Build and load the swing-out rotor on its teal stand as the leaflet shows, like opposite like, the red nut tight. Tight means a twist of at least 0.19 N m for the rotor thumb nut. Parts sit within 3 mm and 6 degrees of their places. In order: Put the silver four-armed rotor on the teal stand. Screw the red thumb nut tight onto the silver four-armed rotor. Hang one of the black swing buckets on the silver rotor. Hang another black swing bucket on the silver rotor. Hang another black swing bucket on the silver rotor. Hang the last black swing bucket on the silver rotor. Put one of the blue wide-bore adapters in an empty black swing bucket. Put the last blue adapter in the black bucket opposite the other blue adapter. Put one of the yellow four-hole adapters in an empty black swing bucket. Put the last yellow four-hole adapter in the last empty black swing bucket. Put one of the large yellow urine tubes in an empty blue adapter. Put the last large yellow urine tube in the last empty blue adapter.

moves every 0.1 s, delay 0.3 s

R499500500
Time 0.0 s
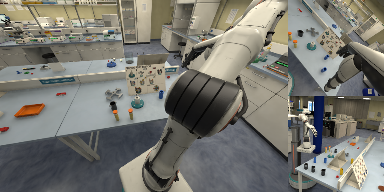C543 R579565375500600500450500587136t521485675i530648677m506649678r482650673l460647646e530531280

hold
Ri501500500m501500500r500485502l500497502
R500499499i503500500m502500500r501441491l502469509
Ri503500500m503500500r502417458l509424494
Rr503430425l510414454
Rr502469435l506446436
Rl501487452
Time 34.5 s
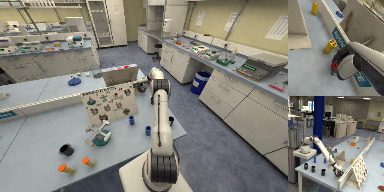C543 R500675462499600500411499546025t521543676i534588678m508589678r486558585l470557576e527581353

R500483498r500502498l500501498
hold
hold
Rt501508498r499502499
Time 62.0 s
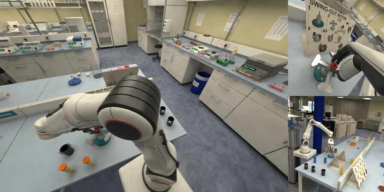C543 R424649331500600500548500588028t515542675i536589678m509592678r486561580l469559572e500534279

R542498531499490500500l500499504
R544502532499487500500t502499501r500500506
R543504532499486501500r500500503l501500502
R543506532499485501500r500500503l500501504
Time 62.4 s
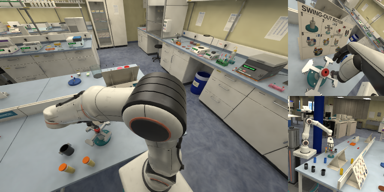C543 R433641338498600499543502590043t519535676i534598677m509599678r486557586l469556577e513531277

R542506531499484501500t501500500l501500502
R541506529499484500500l500500502
R540505527499484500500r500500501l501499502
R538505524499485500500
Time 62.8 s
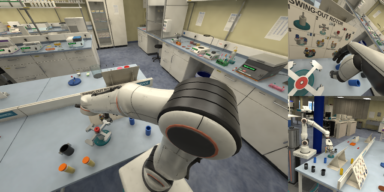C543 R452643352498600494522506597045t520533677i534599678m509599678r486557592l469557581e527531271

R537505521500485500500
R534504517500487500500
R531503513500488500500
R530503511500489499500
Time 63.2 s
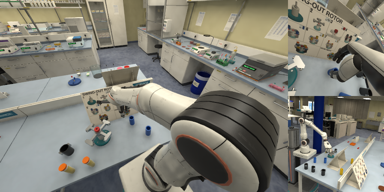C543 R469646363499599490498510599044t521534677i534599678m509599678r486557594l470556584e530531264

R530503510500489499500
R530503509499489499500
R531503507499489499500
R532504505499489499500
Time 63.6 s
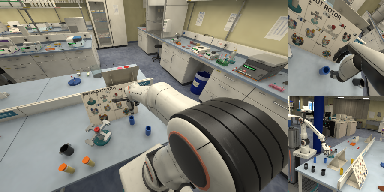C543 R483648369502599488478512597044t521534677i534599678m509599678r486557594l470556584e528531262

R534504504499488499500
R536504502498488499500
R542505500498486498500
R548505497498485498500
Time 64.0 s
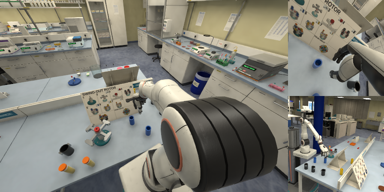C543 R496650372505599487462514591044t521534677i534599678m509599678r486557594l470556584e525531264

R551505494498485498500
R551505492498485497500
R552506490498486497500
R551506490498489497500
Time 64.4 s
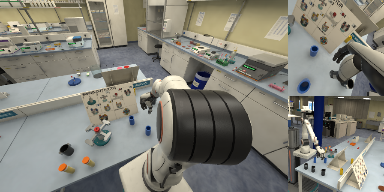C543 R514652372509599486444517581044t521534677i534599678m509599678r486557594l470556584e523531269

R550506490498492497500
R548507490498495498500
R543507491
R536508493
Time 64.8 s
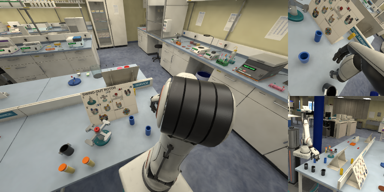C543 R537654368513598487429519568044t521534677i534599678m509599678r486557594l470556584e524531276

R525508495
R515508496
hold
R501501499
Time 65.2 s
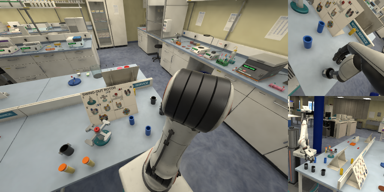C543 R555657364514598487427519565044t521534677i534599678m509599678r486557594l470556584e529531282

hold
hold
hold
hold
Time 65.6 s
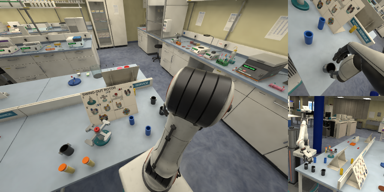C543 R559659363515598486427521565044t521534677i534599678m509599678r486557594l470556584e530532284

hold
R499500499
hold
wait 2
R502506496t500495500i499505500m500506500
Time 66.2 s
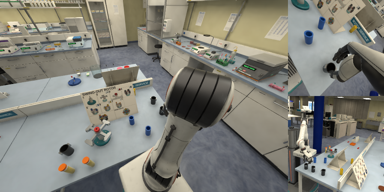C543 R559659363515598486427521565044t521534677i534599678m509599678r486557594l470556584e530532284

R504513493500500499500t500489500i499511500m500511500
R503519494t500489500i500511500m500511500
R501520497
R500517499t500497500
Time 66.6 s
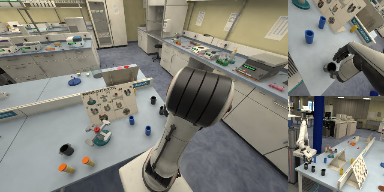C543 R560661362516598486427521565050t521531677i534602678m509602678r486557594l470556584e530532284

R500512500
R500505500
hold
hold
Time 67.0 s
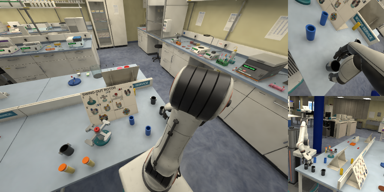C543 R561669361516598485427522565068t521522677i534611678m509611678r486557594l470556584e533533288

Rt500504500i500497500m500497500
Rt500509500i500491500m500491500
Rt500513500i500488500m500488500
Rt500503500i500498500m500498500
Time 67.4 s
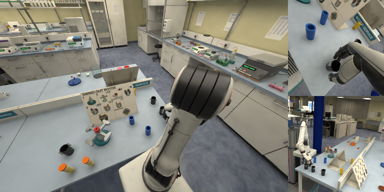C543 R561670361516598486427522565068t521522677i534611678m509611678r486557594l470556584e534533289

Rt501514497i499494498m499494498r500500497l500500498
Rt502527493i498488497m499488496r500500496l501500496
Rt503539488i498480495m499481493r500500496
R499497500t503535489m500481494r500500496l501501496
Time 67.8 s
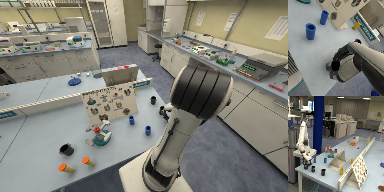C543 R561670361516598486427522565051t521531677i534603678m509603678r486557594l470556584e534533289

R500492499i498481496m500480494r500500496l501501496
R500485500r500500496
R500479500t503533490m499481494r500501496l500501497
R499474500t503531491i498483496m499482494r500501496l500501497
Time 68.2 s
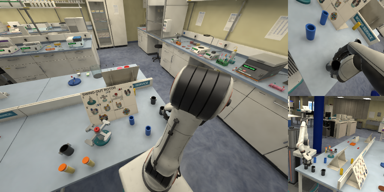C543 R561669361516598486427522565044t521536675i534600677m509602677r486557589l470556579e534533289

R500472500t503527493i498485497m499484495r500501496l500501497
R500474500t502524494i498487497m500486496r499501496l500501497
R500479500t502522495i498488497m500487496
R500488500t502520495i498489497m500488496r499502498l500501499
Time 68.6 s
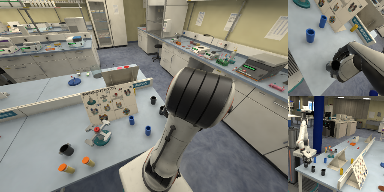C543 R561660361517598486427522565044t521536676i534600678m509601678r486558584l470558575e530532284

R500495500m500489496
Rt501520496i499490498r500502499
Rt501521495i499489498r500502499
R498499500t501523494m500488496
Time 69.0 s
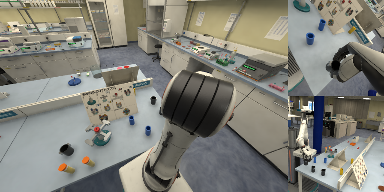C543 R561652361517598486427522565044t522535676i534600678m509601678r486559580l469559572e527531279

R490494500500498500500
R480489499500497500500
R468487498500495500500t502522494
R459486498500493500500
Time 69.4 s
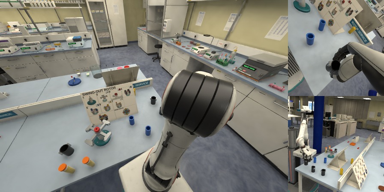C543 R560652361516598486427522565044t521535676i534600678m509601678r486561580l469559572e527531279

R453486498500491501500t501521495m500489496
R449486498501489501500
R448486498501488502500
R448486497501487502500
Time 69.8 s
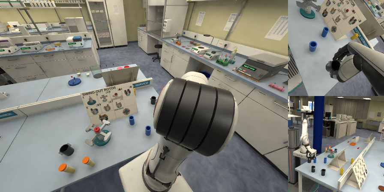C543 R545647361518597487421522558044t522535676i534600678m509601678r486561580l469559572e523531273

R448487498500486502500
R447487497500486503500
R447487498500485503500
R447486498501485503500
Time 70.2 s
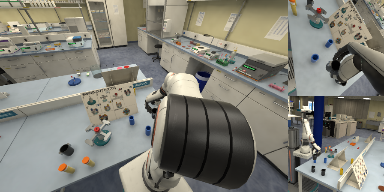C543 R523641360520598492412522542044t521535676i534600678m509601678r486561580l469559572e521531264

R448487497501486503500
R449487496500486503500
R449489494500486503500
R447489493500486503500
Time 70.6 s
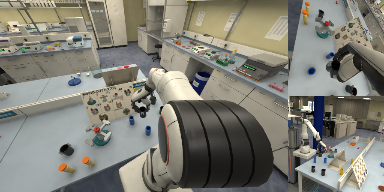C543 R500635360521598497404521521044t521535676i534600678m509601678r486561580l469559572e523531263

R449490490500487503500
R449491488500488503500
R450492485500489503500
R450493483500490503500
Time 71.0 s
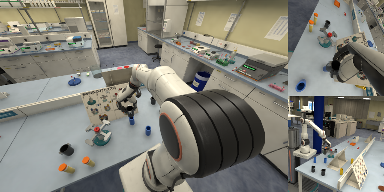C543 R477631357519598501402519500044t521535676i534600678m509601678r486561580l469559572e525531267

R451494481500492502500
R451495479499494502500
R452496476
R454497475
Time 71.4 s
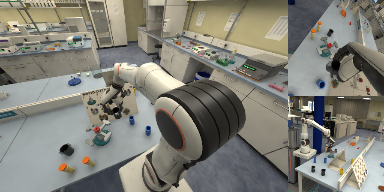C543 R455628351518598505403518485044t521535676i534600678m509601678r486561580l469559572e524531271

R454497473
R455499473
R456501473t502521495i498488497m500488496
R456503473
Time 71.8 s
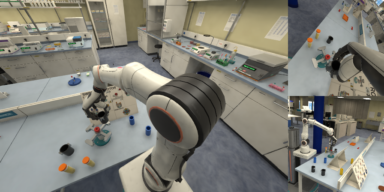C543 R434626340518598505404518481044t521535676i534600678m509601677r486561580l469559572e521531275

R457508473
R460514475500500502500
R470520481
R479523487t502522494
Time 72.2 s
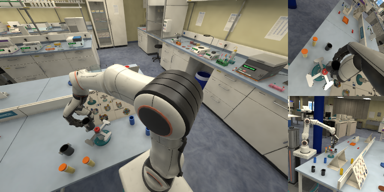C543 R414628329518598505404518481044t521535676i534599678m509601677r486561579l469559572e516531279

R490521493
R496517497
R500508500t502523494
R501502501
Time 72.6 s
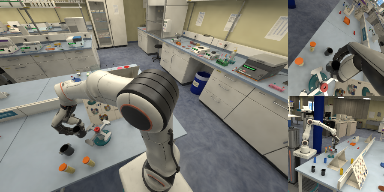C543 R402637321518598505404518480044t521535676i534599678m509601677r486561580l469559572e507533282

hold
hold
hold
hold
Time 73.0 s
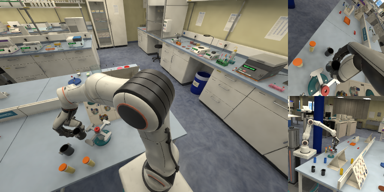C543 R401640321516599505403517481044t521535676i534599678m509601677r486561580l469559572e505533283

hold
R503498500
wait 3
R502505503499502501500
R503511505499504501500
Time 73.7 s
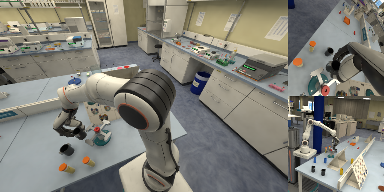C543 R401640321516599505403517481044t521535676i534599678m509601677r486561580l469559572e506533283

R505514505499503501500
R506514503
R508514502
R510514503
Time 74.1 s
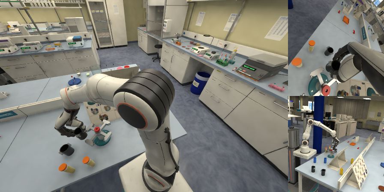C543 R402643322515599503403516483044t521535676i534599678m509601677r486561580l469559572e505533284

R510515504
R508514503
R507513502
R505511501
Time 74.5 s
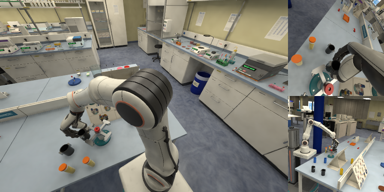C543 R404650323515599503402515484044t521535676i534599678m509601677r486561580l469559572e505533285

R503509500
R502507500
R501505500
R501504500
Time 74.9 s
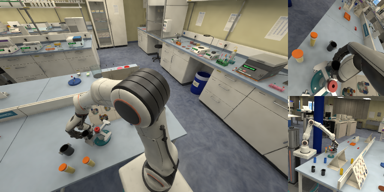C543 R407656324515599503402515484044t521535676i534599678m509601677r486561580l469559572e503534286

R501504500
R502503500
R502501500i498487497m500487496
hold
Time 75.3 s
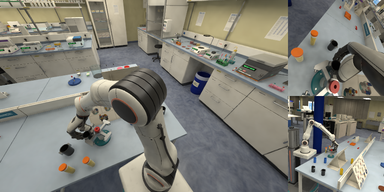C543 R407659324515599503402515484044t521535676i534599678m509601677r486561580l469559572e502534287

hold
Rt501511498i499493499m500493499
Rt500501500i500500501m500499500
R502498500t500499500i500501500m500501500
R502496500t500498500i500501500m500501500
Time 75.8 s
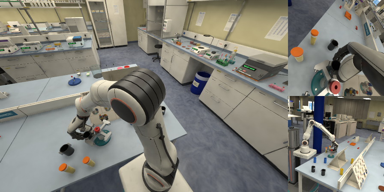C543 R407660324515599503402515484044t521535676i534599678m509601677r486561580l469559572e501535287

R501487500t500498500i500502499m500501499
R499477499t500497500i500502499m500502499
R489474493500503499500t500497500i500503499m500503499
R477479486500507498500t500496500m500502500r500498503l500499502
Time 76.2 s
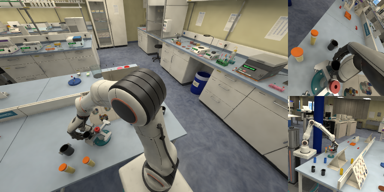C543 R407659324515599503402515484049t521533676i534602678m509604678r486561580l469559572e502534287

R464490480500510498500i499502500r500495505l501497507
R457500476500513498500r500498509l500499506
R455506475500514498500t500499501r500499506l500499503
R457508476500514498500i500500501r500500504l500500502
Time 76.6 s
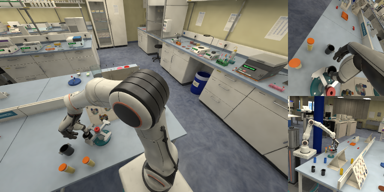C543 R399649320517599502402517491055t521529676i534605677m509606677r486559581l469558574e503534284

R464511479500511499500r500500503l501500503
R472512483500508500500r500500503l501500502
R483512489r500500503l500500502
R492511495500502501500r500500503l500500502
